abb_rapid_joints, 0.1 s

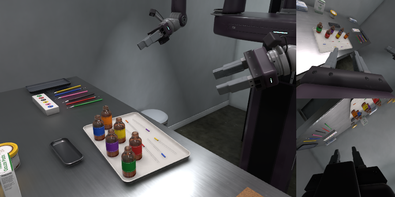R joints 66 4 82 94 -70 -69 -155, 353 -361 1064, 93 8 -36, 8 92 39, 40. L joints 10 12 80 79 -67 -61 -143, 447 72 1043, 55 -73 -42, -60 -69 42, 47. Torso joints 857. Camera 961 411 1252, -58 -71 -40, -77 63 -1
T_ROB_R: MoveAbsJ [65.7,3.9,81.8,94.3,-70.4,-68.9,-155.4], vmax, fine, tool0;
T_ROB_R: g_MoveTo 40.1;
T_ROB_L: MoveAbsJ [9.9,11.6,79.6,79.3,-67.4,-61.5,-143.0], vmax, fine, tool0;
T_ROB_L: g_MoveTo 46.7;
Set_torso [856.7];

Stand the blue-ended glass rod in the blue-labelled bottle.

T_ROB_R: MoveAbsJ [60.7,4.4,79.0,95.8,-65.3,-65.8,-146.3], vmax, fine, tool0;
T_ROB_R: g_MoveTo 13.7;
T_ROB_L: MoveAbsJ [7.6,14.2,75.0,79.4,-68.0,-55.7,-132.1], vmax, fine, tool0;
T_ROB_L: g_MoveTo 12.7;
